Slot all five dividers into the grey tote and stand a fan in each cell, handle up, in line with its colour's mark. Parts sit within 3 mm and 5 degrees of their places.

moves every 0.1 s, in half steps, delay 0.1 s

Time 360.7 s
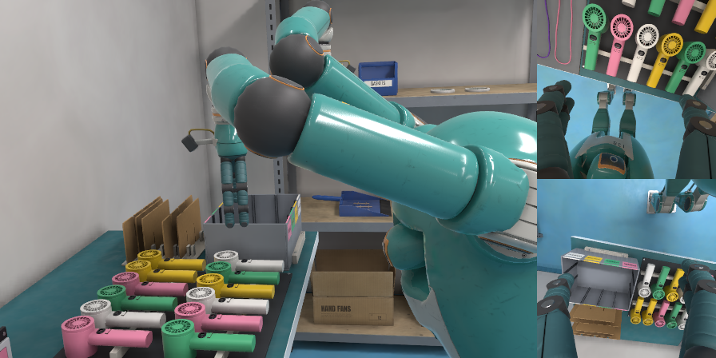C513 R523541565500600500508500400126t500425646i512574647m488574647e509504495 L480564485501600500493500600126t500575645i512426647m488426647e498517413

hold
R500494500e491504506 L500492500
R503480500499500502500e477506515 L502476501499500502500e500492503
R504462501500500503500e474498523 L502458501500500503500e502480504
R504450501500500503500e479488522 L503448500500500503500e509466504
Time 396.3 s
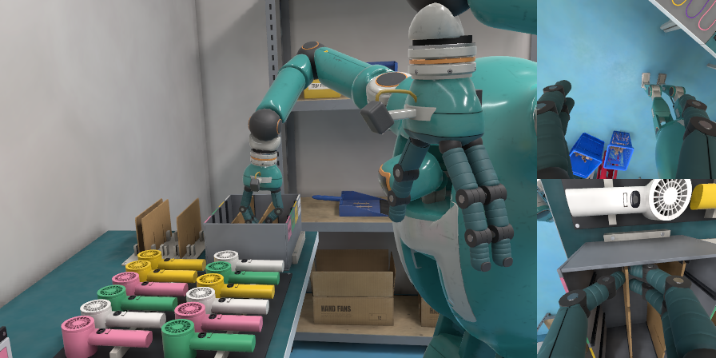C513 R487596561489599506402489516001t500490645i512509646m488509646e525507618 L537544382501600500466500594126t500575645i512426647m488426647e606504360

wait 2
Rt500499500i500501500m500502500
R500494500t500498500i500502500
R500488500t500498501m500502500
R500476500t500498501
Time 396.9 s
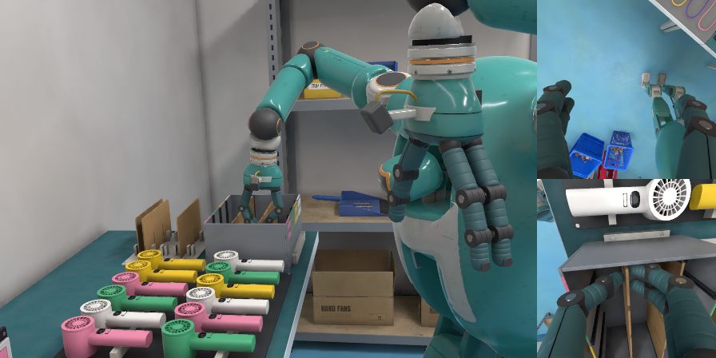C513 R487595561489599506402489516006t500488645i512511646m488512647e526507618 L537544382501600500466500594126t500575645i512426647m488426647e606504360

R497464500
R484448508
R466440517498500499500
R440458528
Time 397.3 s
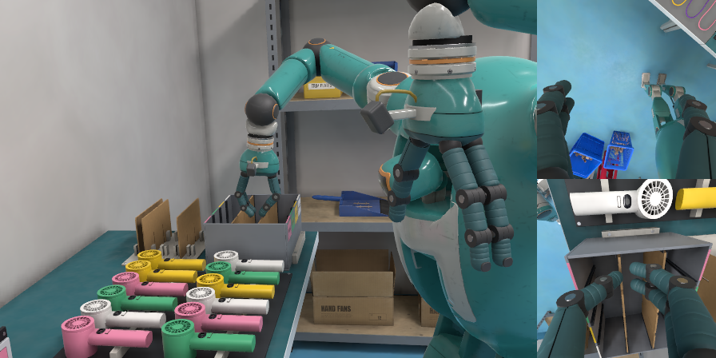C513 R483584563490599506402489516007t500487646i512512646m488512647e530504619 L538543382501600500466500594126t500575645i512426647m488426647e606504360

R420484539498498499500
R414500541498498499500
R412502543498500499500
R412500543498500499500
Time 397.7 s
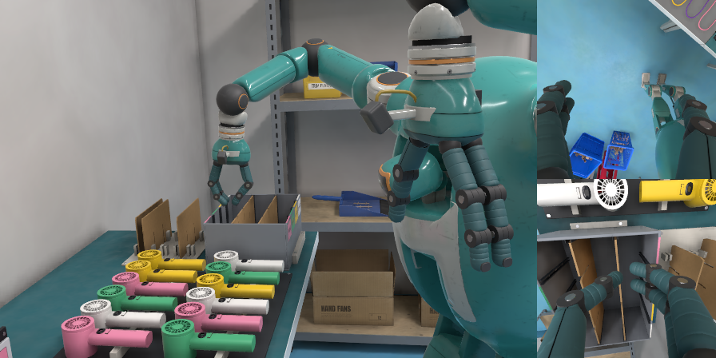C513 R464582571491600504402490516008t500487646i512512646m488512647e525506617 L537544382501600500466500594126t500575645i512426647m488426647e606504360

R414500541498498499500e464504479
R414502541498498499500
R414500541
R425510539499500502500
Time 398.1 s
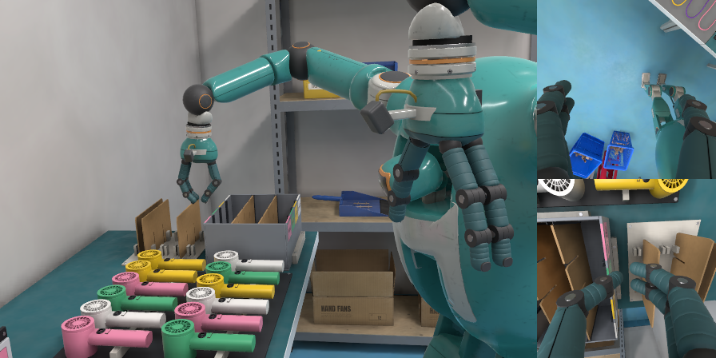C513 R447583579492600502401492515008t500487646i512512646m488512647e518507614 L537544382501600500466500594126t500575645i512426647m488426647e606504360

R439516530499500502500
R466522517
R488522506
R499514502
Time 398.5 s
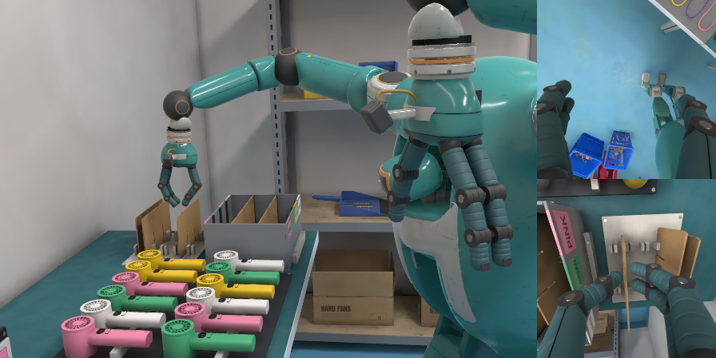C513 R436586584492600501401492515008t500487646i512512646m488512647e510510609 L537544382501600500466500594126t500575645i512426647m488426647e606504360

hold
hold
hold
R500508500
R500518497
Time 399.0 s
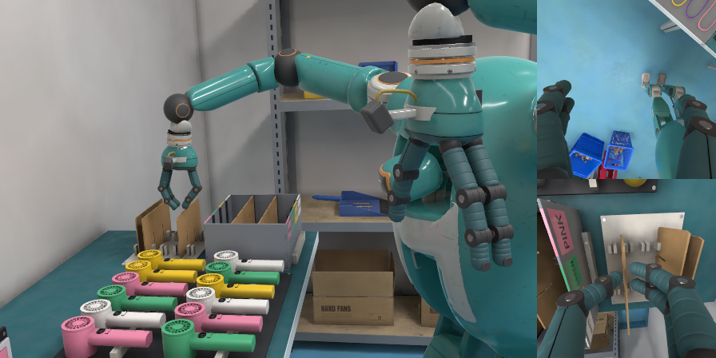C513 R436588584492600501401492515008t500487646i512512646m488512647e510510609 L537543382501600500466500594126t500575645i512426647m488426647e606504360

R500528497
R500532500
R500526500
R500518500
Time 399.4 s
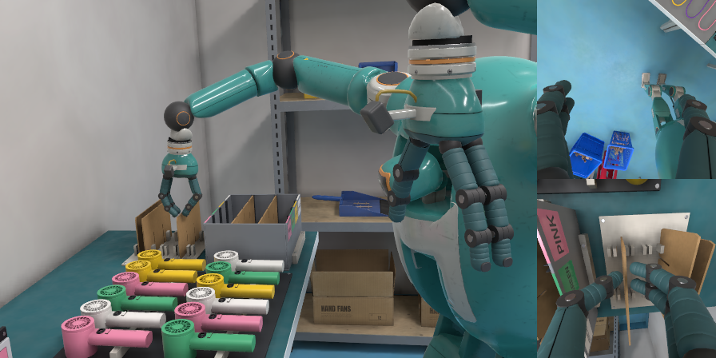C513 R436593584492600501401492515008t500487646i512512646m488512647e509512608 L537544382501600500466500594126t500575645i512426647m488426647e606504360

R500510500
hold
hold
Rt500504500i500497500m500496500
Rt500505500i500496500m500495500
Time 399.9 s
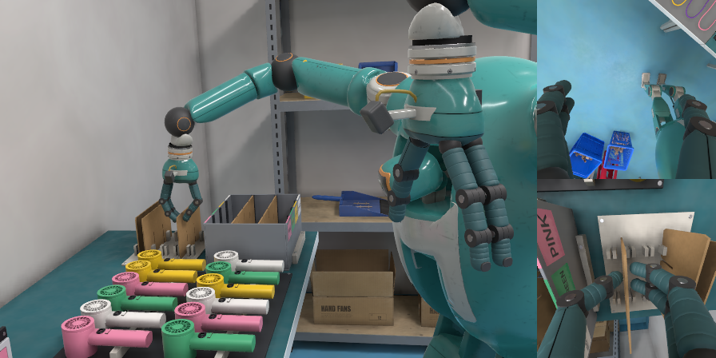C513 R436596584492600501401492515007t500487646i512512646m488512647e508513608 L537544382501600500466500594126t500575645i512426647m488426647e606504360

Rt500505500m500495500
Rt500505500i500496500m500495500
Rt500500499i500496501m500499500
Rt500511494i500492497m500491496
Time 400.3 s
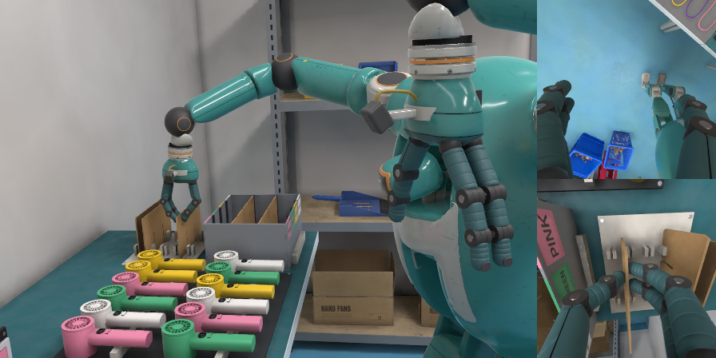C513 R436596584492600501401492515000t500491646i512509647m488508647e508513608 L537544382501600500466500594126t500575645i512426647m488426647e606504360

Rt500523486i500484491m500482490
Rt500531480i500478487m500476486
R500498500
R500490500i500478488
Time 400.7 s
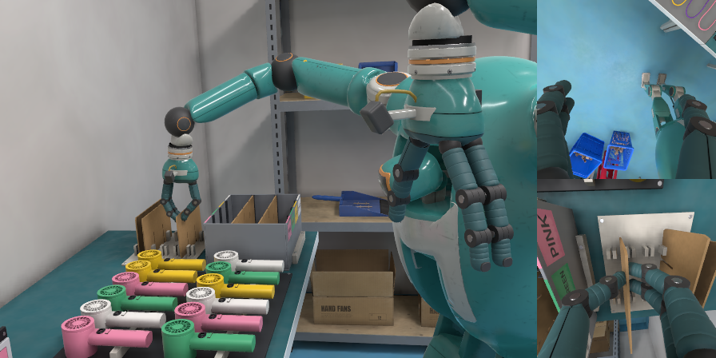C513 R436596584492600501401492515000t500493644i512507646m488507646e508513608 L537544382501600500466500594126t500575645i512426647m488426647e606504360

R500480500
R500466500t500528482
R500452500
R500434500
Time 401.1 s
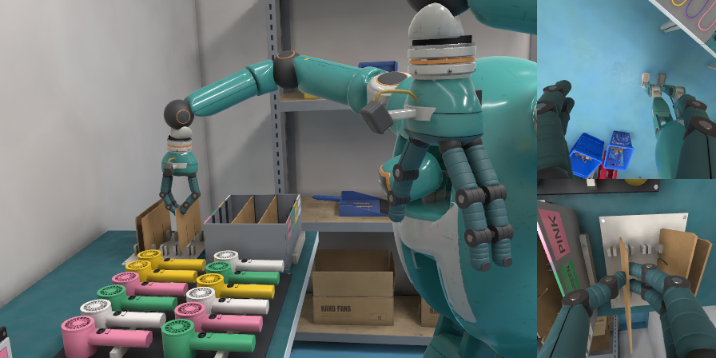C513 R436588584492600501401492515000t500493644i512507646m488507646e510511609 L537544382501600500466500594126t500575645i512426647m488426647e606504360

R501420498
R500414500498500499500
R502414501498498499500e509476501
R515422503500488500500
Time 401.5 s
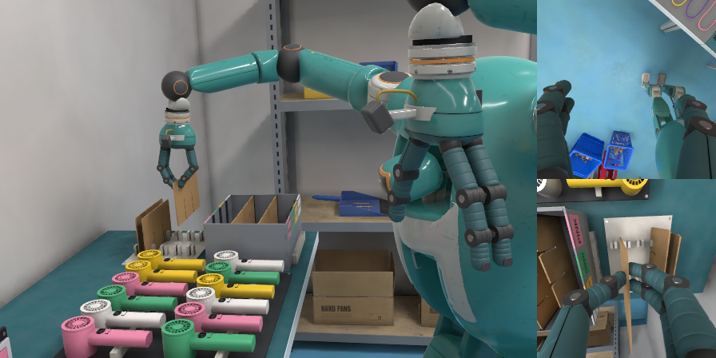C513 R437570584492600500401492514000t500493644i512507646m488507646e512506609 L537544382501600500466500594126t500575645i512426647m488426647e606504360

R531434508500478500500
R545466513501470498500
R549490513500466500500
R552502513500462500500
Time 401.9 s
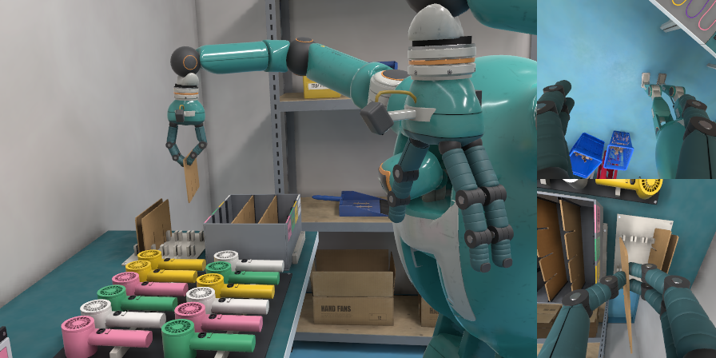C513 R445561586491600499401491493000t500493644i512507646m488507646e521504615 L537544382501600500466500594126t500575645i512426647m488426647e606504360

R554502514500462500500
R554502514500462500500
R553504516500462500500
R553504516500464500500e549506521
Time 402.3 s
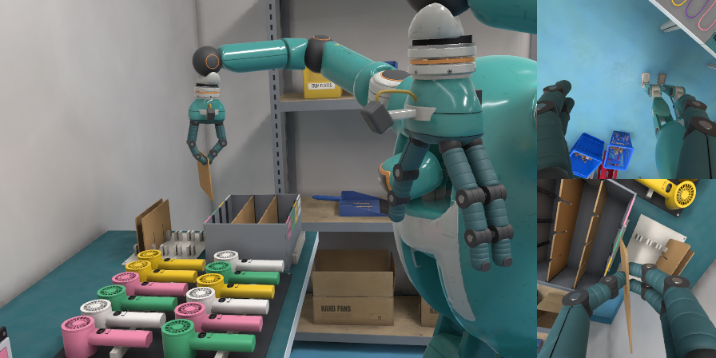C513 R457561590491600497407490464000t500493644i512507646m488507646e533503620 L537544382501600500466500594126t500575645i512426647m488426647e606504360

R552502513500464500500
R552502513500462500500
R553500516500462500500
R554502514498462499500
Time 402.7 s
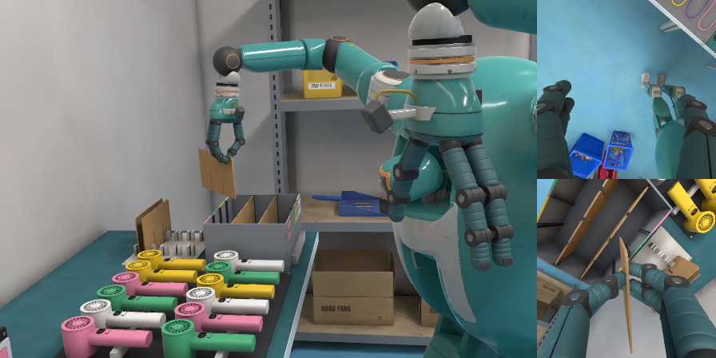C513 R469562593491599495421490439000t500493644i512507646m488507646e544504624 L538543382500600500466500594126t500575645i512426647m488426647e606504360

R554502514500464497500i500477487m500476487
R551502515501464498500
R552502513500462500500
R554502514500462500500
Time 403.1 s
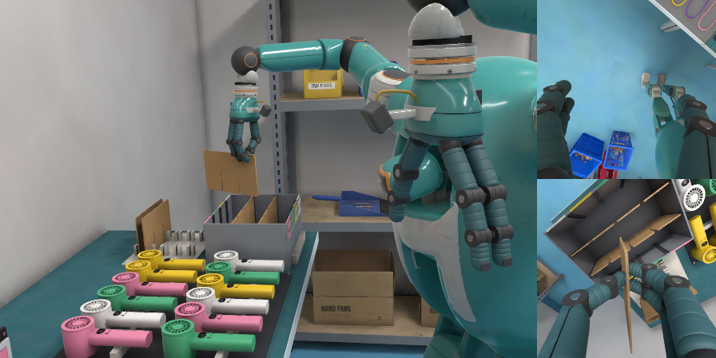C513 R481562596493600493442490419000t500493644i512507646m488507646e556505626 L537544382501600500466500594126t500575645i512426647m488426647e606504360

R554502514500462500500
R551502515500462500500e552516503
R551502515500464500500e550520502
R549504513500466500500
